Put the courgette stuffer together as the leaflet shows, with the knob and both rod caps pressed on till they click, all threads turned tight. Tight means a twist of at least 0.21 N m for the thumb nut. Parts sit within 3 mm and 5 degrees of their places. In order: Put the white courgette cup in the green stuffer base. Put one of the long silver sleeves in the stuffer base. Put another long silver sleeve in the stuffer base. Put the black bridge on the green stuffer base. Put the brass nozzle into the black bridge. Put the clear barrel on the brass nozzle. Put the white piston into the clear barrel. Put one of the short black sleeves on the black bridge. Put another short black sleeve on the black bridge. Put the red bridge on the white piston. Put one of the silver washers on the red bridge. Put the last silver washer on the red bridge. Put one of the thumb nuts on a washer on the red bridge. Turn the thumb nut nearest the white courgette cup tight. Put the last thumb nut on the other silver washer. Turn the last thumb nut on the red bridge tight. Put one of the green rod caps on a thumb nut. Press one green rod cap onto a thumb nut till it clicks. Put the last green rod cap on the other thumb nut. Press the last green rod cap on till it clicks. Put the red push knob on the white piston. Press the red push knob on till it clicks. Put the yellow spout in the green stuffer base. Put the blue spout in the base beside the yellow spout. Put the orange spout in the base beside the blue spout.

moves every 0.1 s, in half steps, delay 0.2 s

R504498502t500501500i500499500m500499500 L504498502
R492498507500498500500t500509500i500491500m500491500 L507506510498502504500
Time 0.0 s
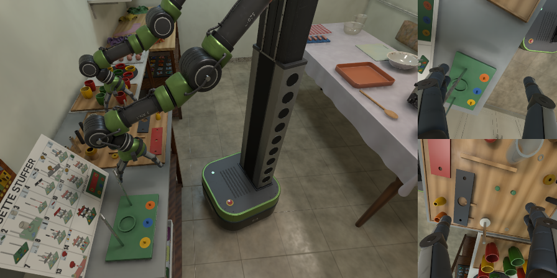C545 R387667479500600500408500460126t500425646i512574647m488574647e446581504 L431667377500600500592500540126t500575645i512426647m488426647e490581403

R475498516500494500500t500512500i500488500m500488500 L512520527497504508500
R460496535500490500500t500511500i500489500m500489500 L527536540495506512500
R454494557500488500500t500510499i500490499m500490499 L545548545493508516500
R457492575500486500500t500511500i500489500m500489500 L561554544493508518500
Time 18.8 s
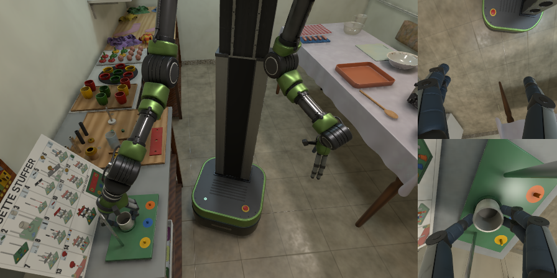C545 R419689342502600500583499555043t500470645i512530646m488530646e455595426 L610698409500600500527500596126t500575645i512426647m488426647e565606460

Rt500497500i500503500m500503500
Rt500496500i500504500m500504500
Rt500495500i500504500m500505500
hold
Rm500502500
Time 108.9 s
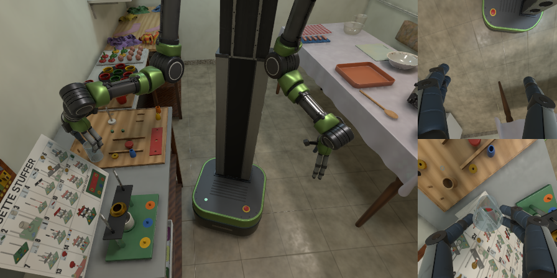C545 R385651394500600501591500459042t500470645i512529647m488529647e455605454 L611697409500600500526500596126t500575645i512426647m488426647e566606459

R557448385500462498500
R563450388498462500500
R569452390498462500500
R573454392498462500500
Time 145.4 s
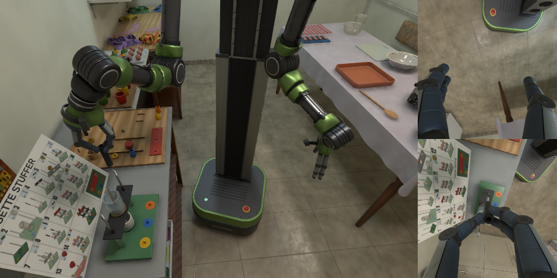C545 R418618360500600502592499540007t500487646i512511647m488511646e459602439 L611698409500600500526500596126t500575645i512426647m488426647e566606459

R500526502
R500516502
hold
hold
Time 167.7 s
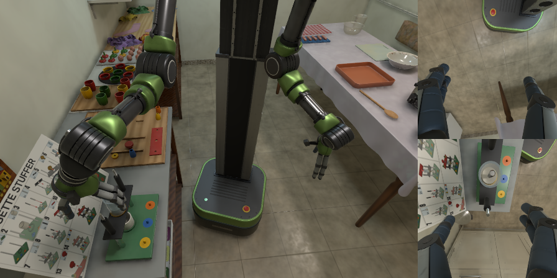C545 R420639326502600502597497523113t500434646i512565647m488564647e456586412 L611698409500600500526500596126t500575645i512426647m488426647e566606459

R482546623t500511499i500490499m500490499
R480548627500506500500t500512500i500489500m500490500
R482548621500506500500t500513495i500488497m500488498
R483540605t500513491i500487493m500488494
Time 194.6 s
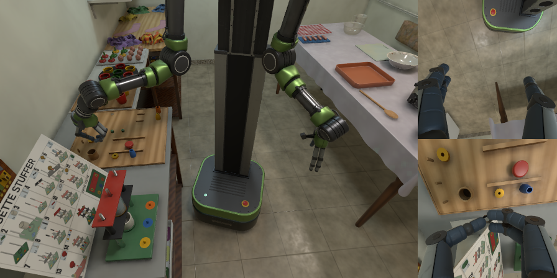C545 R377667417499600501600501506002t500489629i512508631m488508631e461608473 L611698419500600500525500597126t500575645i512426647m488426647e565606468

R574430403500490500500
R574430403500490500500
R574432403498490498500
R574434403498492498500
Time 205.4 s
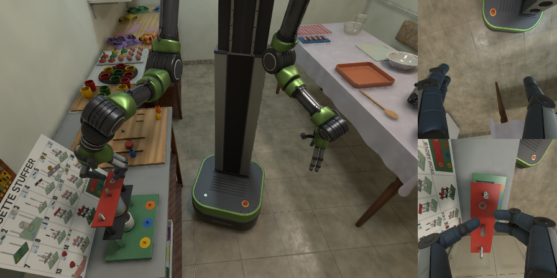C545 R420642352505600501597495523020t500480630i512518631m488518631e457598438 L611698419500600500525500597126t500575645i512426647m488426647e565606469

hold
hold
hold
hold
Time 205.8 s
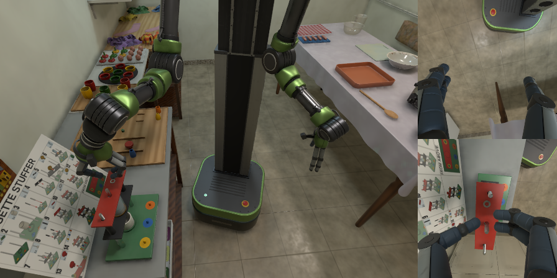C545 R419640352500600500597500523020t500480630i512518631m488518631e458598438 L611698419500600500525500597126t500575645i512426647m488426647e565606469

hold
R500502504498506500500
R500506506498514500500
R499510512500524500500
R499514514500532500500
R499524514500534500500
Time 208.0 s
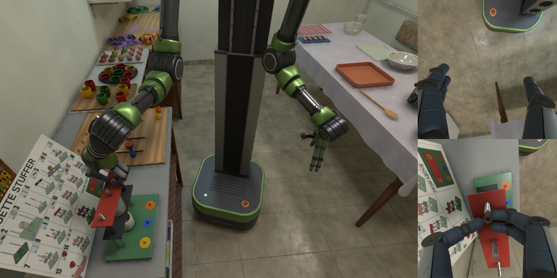C545 R418651355500600500600500497008t500486629i512512630m488512631e458598438 L611698419500600500525500597126t500575645i512426647m488426647e565606468

Rt500504500i500495500m500495500
Rt500500501i500499500m500499500
Rt500501500i500499499m500499499
Rt500501499
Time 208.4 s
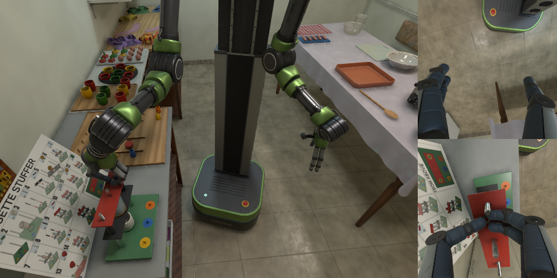C545 R418651355500600500600500497002t500489630i512508631m488508632e458598438 L611698419500600500525500597126t500575645i512426647m488426647e565606468

hold
hold
hold
hold
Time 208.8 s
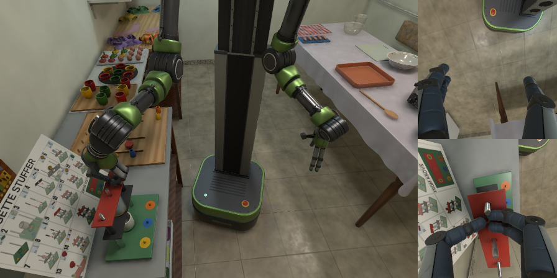C545 R418651355500600500600500497002t500489629i512508631m488508631e458598438 L611698419500600500525500597126t500575645i512426647m488426647e565606468

R502494502
R502486502
R502470502
R502456506
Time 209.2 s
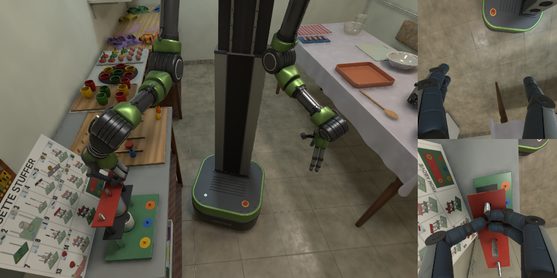C545 R418651355500600500600500497002t500489629i512508631m488508631e458598438 L611698419500600500525500597126t500575645i512426647m488426647e565606468

R503448516
R506450530
R506466536
R506486532
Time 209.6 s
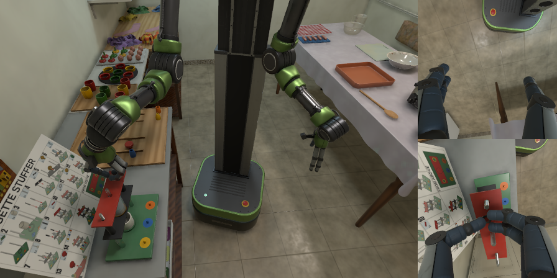C545 R419644356500600500600500497002t500489629i512508631m488508631e458598438 L611698419500600500525500597126t500575645i512426647m488426647e565606469

R504504524
R503512512
hold
hold
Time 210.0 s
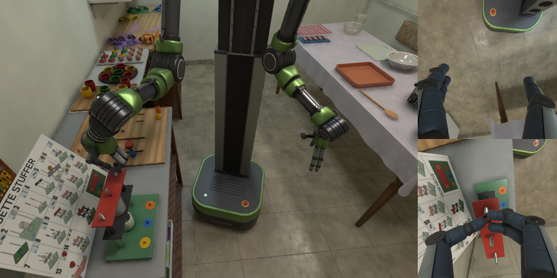C545 R419642360500600500600500497002t500489629i512508631m488508631e459600442 L611698419500600500525500597126t500575645i512426647m488426647e565606469

hold
hold
R500500504
hold
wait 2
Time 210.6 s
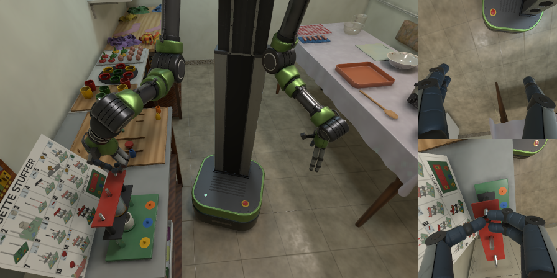C545 R419643361500600500600500497002t500489629i512508631m488508631e459600443 L611698419500600500525500597126t500575645i512426647m488426647e565606468

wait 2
R498500504
hold
R498502504
R500502502
hold
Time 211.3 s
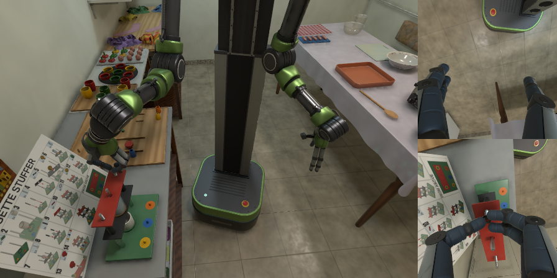C545 R419643361500600500600500497002t500489629i512508631m488508631e459600443 L611698419500600500525500597126t500575645i512426647m488426647e565606469

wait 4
R500500502
hold
R500502502
R500502502
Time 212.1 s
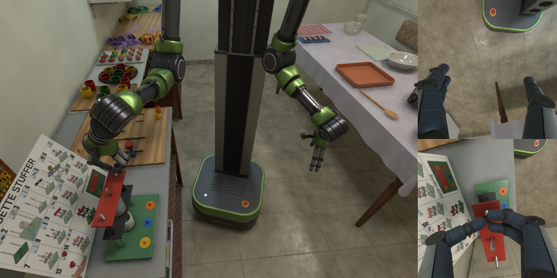C545 R419644361500600500600500497002t500489629i512508631m488508631e459600443 L611698419500600500525500597126t500575645i512426647m488426647e565606469

R502504502
R502504502
R502504502
R500506502
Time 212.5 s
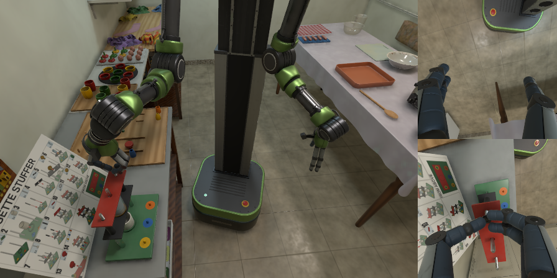C545 R419645361500600500600500497002t500489629i512508631m488508631e459600443 L611698419500600500525500597126t500575645i512426647m488426647e565606469

R500506502
R500508502
R500512502
R502514502
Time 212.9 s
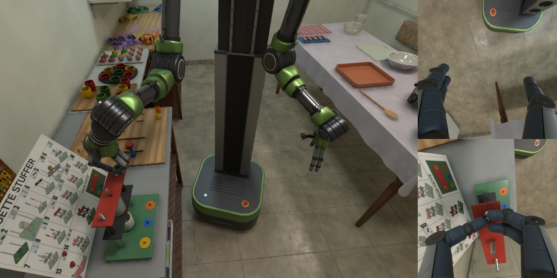C545 R419645361500600500600500497002t500489629i512508631m488508631e459600443 L611698419500600500525500597126t500575645i512426647m488426647e565606469

R502518502
R502518502
R502516502
R502514502
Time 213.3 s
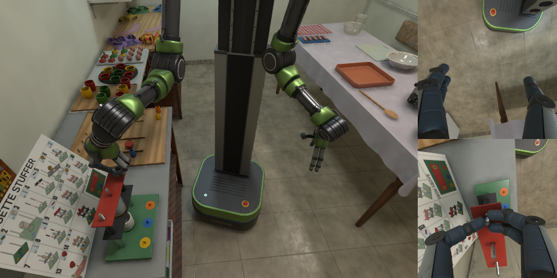C545 R419648361500600500600500497002t500489629i512508631m488508631e459600443 L611698419500600500525500597126t500575645i512426647m488426647e565606468

R502512502
hold
R502504502
hold
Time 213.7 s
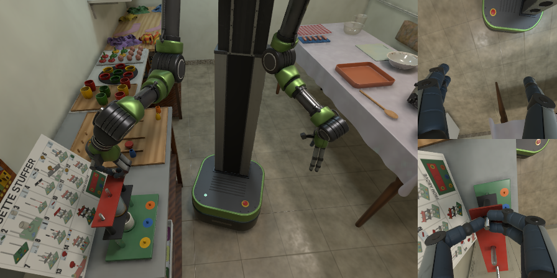C545 R419650361500600500600500497002t500488629i512508631m488508631e459601444 L611698419500600500525500597126t500575645i512426647m488426647e565606468

hold
hold
Rt500501500
Ri500500499
Rt500499500i500501500m500501500
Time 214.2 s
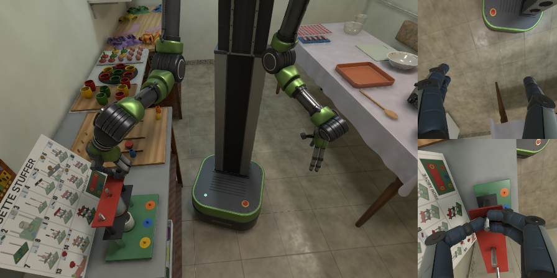C545 R419651361500600500600500497002t500488629i512508631m488508631e459601444 L611698419500600500525500597126t500575645i512426647m488426647e565606468

Rt500498500i500503500m500503500
Rt500496499i500504500m500504500
Rt500496500i500505500m500505500
Rt500496500
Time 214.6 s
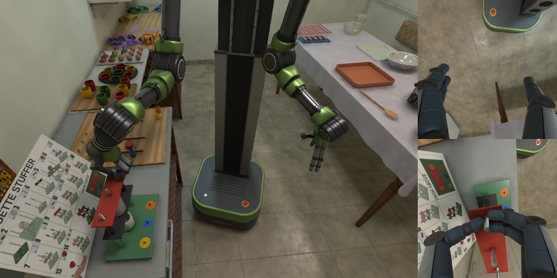C545 R419651361500600500600500497005t500487629i512510631m488509631e459601444 L611698419500600500525500597126t500575645i512426647m488426647e565606468

Rt500499500i500504500m500504500
Ri500502500
hold
hold
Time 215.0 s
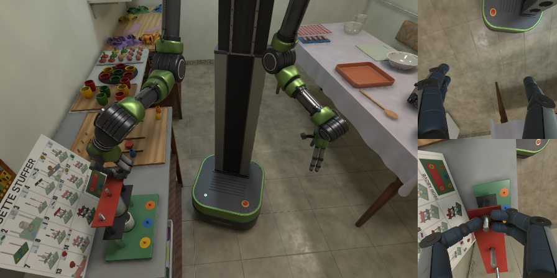C545 R419651361500600500600500497014t500483629i512514630m488514631e459601444 L611698419500600500525500597126t500575645i512426647m488426647e565606469

R500478502t500497500i500503500m500503500
R500454504
R497424510i500503500
R491410521500504500500
R476428557500508500500
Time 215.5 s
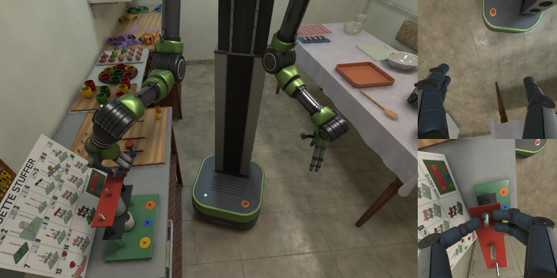C545 R419647361500600500600500497019t500481629i512517631m488517631e459601444 L611698419500600500525500597126t500575645i512426647m488426647e565606469

R460460592500514500500
R450494619500518500500
R445514631500520500500
R443524635500520500500
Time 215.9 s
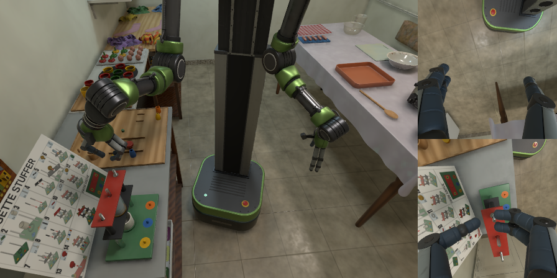C545 R415636370500600500600500492020t500481629i512518631m488518631e459602447 L611698419500600500525500597126t500575645i512426647m488426647e565606469

R443530633502520500500
R443534633502518500500
R445536631502518500500
R445538631500520500500
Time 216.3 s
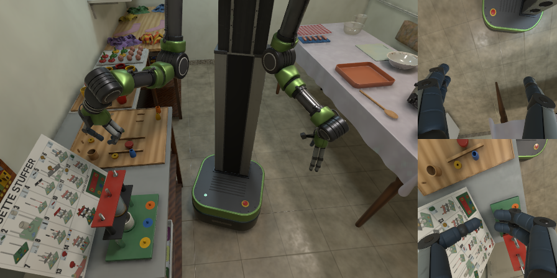C545 R406640391500600499598500481020t500481629i512518631m488518631e460606461 L611697419500600500525500597126t500575645i512426647m488426647e565606469

R447538631500520500500
R445538631500520502500
R445540631502520502500
R447542631502520502500
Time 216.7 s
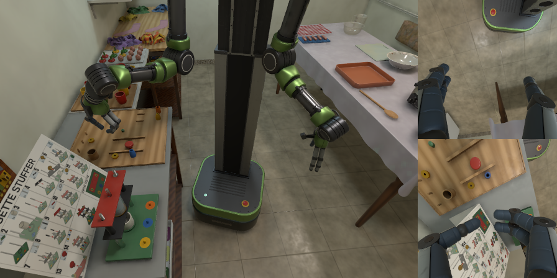C545 R396647412501600499596499471020t500481629i512518631m488518631e464608473 L611698419500600500525500597126t500575645i512426647m488426647e565606468

R448544629502520500500
R448544629502518500500
R446544629500520502500
R446546629500520502500
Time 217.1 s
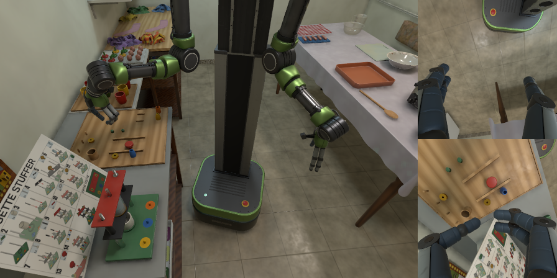C545 R387654433501600500592499460020t500481629i512518631m488518631e469608480 L611698419500600500525500597126t500575645i512426647m488426647e565606468

R448546629502520502500
R448548629502518502500
R446548627502518500500
R446550627502520502500
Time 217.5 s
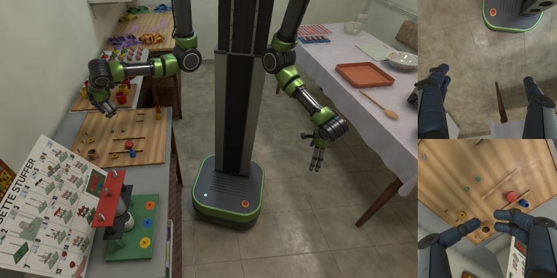C545 R379661454501600499587499450020t500481629i512518631m488518631e472608481 L611698419500600500525500597126t500575645i512426647m488426647e565606468

R446550627502520502500
R448554625502520502500
R446554625500520500500
R446558623500520500500
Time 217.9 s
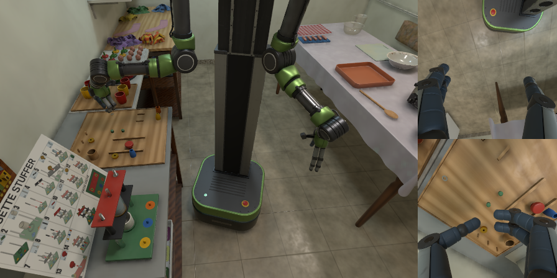C545 R370669475500600500581499441020t500481629i512518631m488518631e469608480 L611698419500600500525500597126t500575645i512426647m488426647e565606468

R446560621502520500500
R453566609502518502500
R460566594502516502500
R474562566502512502500
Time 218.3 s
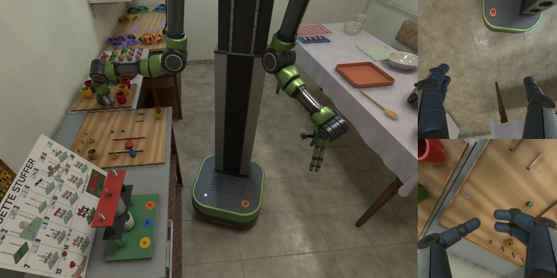C545 R361679494501600499574499432020t500481629i512518631m488518631e460608480 L611697419500600500525500597126t500575645i512426647m488426647e565606468

R486554537
R495536516
hold
hold
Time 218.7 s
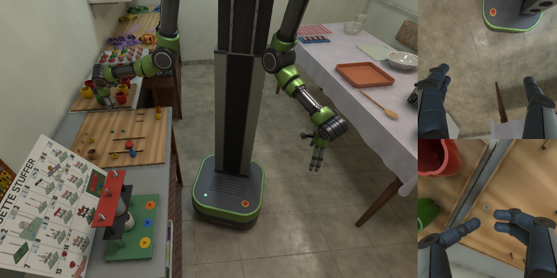C545 R357689505500600500569500428020t500481629i512518631m488518631e451606482 L611697419500600500525500597126t500575645i512426647m488426647e565606468

hold
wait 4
R502498498
hold
hold
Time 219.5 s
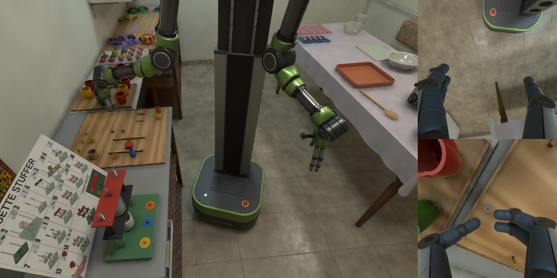C545 R357691505500600500569500428020t500481629i512518631m488518631e449606482 L611697419500600500525500597126t500575645i512426647m488426647e565606468

hold
R502520500
R502540500
R502550500
R502550500
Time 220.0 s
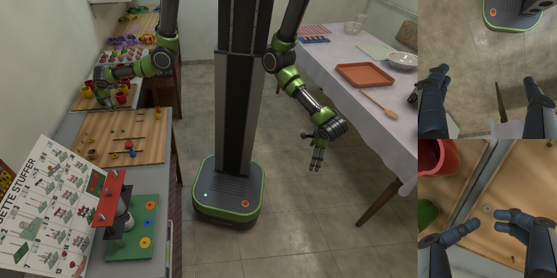C545 R357691505500600500569500428020t500481629i512518631m488518631e449606482 L611697419500600500525500597126t500575645i512426647m488426647e565606468

R502542500
R502532500
R502518500
hold
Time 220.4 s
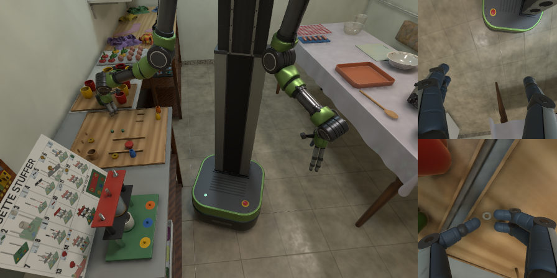C545 R357700505500600500569500428020t500481629i512518631m488518631e445605482 L611697419500600500525500597126t500575645i512426647m488426647e565606468

hold
Rt500500501
hold
hold
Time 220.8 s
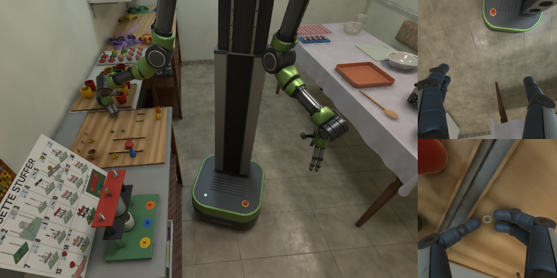C545 R357701505500600500569501428020t500481629i512518631m488518631e444605482 L611698419500600500525500597126t500575645i512426647m488426647e565606468

Rt500504501i500495500m500495500
hold
Rt500504501i500495500m500495500
Rt500504501i500495500m500495500
Rt500504501i500495500m500495500
Rt500504500i500495500m500495500
